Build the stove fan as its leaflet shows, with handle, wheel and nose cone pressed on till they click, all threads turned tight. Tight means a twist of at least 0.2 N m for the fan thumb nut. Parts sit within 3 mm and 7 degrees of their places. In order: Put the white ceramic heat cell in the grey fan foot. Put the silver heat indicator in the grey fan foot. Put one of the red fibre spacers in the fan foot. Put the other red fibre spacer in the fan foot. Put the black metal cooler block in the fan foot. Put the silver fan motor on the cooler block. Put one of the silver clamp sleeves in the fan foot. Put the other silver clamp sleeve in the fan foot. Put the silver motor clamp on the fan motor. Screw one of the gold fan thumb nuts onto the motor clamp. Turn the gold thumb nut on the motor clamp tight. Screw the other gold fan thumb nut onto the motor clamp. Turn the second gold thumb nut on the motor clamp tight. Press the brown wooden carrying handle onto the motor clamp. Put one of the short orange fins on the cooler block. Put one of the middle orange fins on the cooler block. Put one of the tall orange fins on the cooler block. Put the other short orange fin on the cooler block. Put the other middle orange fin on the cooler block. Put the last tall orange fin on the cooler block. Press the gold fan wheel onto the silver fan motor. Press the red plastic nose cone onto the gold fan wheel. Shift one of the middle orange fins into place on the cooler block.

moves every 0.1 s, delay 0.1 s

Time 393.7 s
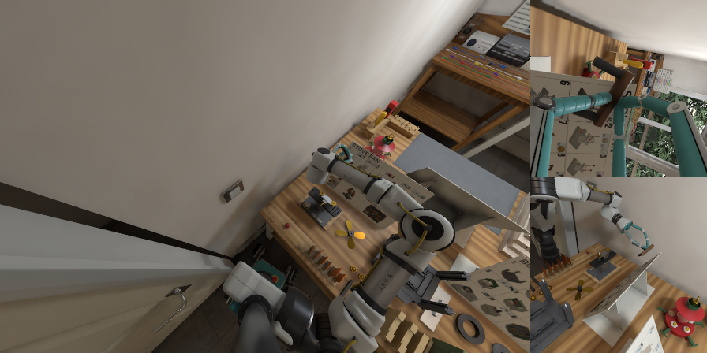C563 R606685380569537563548412499007t500482699i504504698m495504698e603619266

B445482509
B441481510
B439480509
B440480509
B445482509
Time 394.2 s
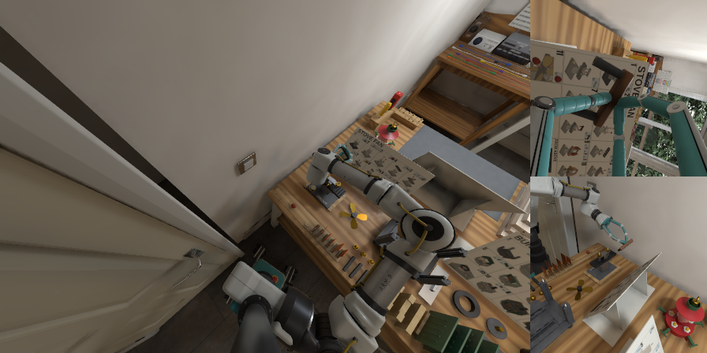C562 R606685381569537563548412499007t500482699i504504698m495504698e603619267

B452484508
B460487506
B470491504
B482495503
hold
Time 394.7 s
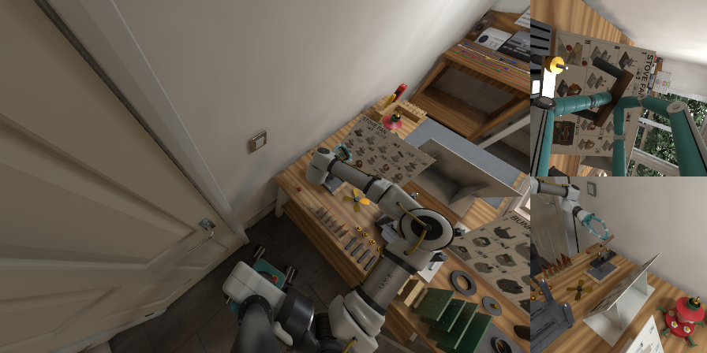C562 R605685382569537563548412499007t500482699i504504698m495504698e602619272

hold
hold
hold
hold
hold
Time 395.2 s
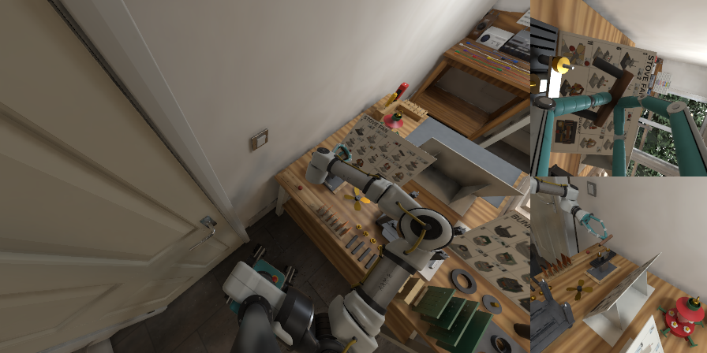C562 R605685381569537563548412499007t500482699i504504698m495504698e603619270

hold
hold
R498495498500498494500
R497493498500497488500
R495496496500495481500
